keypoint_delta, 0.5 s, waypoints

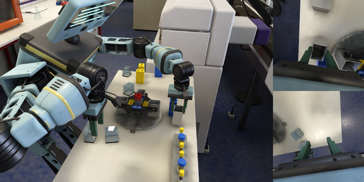R -133 531 627, 0 100 1, -19 1 -98, 55. L 211 639 891, 1 100 0, -98 1 22, 43. Base. Camera 727, 1 52 86, 100 -1 0

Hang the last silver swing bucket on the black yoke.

R500500500 L451409497510499497491500502 B500500500
